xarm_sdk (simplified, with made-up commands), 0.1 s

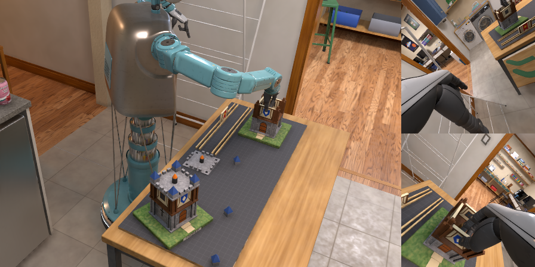R 486 -312 167, -1 3 -100, 76 65 1, 7, tips 15 35 125, 24 56 126, 7 57 125. L 288 392 234, 0 0 -100, -92 39 0, 64, tips 15 8 124, 15 -100 126, 6 -43 74. Base. Camera -339 -1626 1059, 30 76 -57, 94 -32 7
right.set_servo_cartesian([486.4, -312.4, 167.2, 179.2, -1.9, 130.8])
right.set_gripper_position(60)
right.move_thumb(14.9, 35.1, 124.9)
right.move_index(24.4, 56.2, 126.2)
right.move_middle(6.9, 57.5, 125.4)
left.set_servo_cartesian([288.3, 391.6, 233.7, 179.9, -0.1, -112.9])
left.set_gripper_position(569)
left.move_thumb(14.6, 7.8, 124.3)
left.move_index(14.8, -99.5, 125.6)
left.move_middle(6.0, -43.4, 74.3)
base.move(0.0, 0.0, 0.0)

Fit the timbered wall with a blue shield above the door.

right.set_servo_cartesian([486.2, -312.3, 167.2, 179.2, -2.0, 130.8])
right.set_gripper_position(100)
right.move_thumb(14.9, 33.5, 124.9)
right.move_index(24.5, 58.7, 125.6)
right.move_middle(6.9, 59.7, 125.6)
left.set_servo_cartesian([288.3, 391.6, 233.8, 179.9, 0.0, -112.9])
left.set_gripper_position(568)
left.move_thumb(14.7, 6.9, 124.3)
left.move_index(14.7, -101.1, 125.5)
left.move_middle(6.0, -43.4, 74.5)
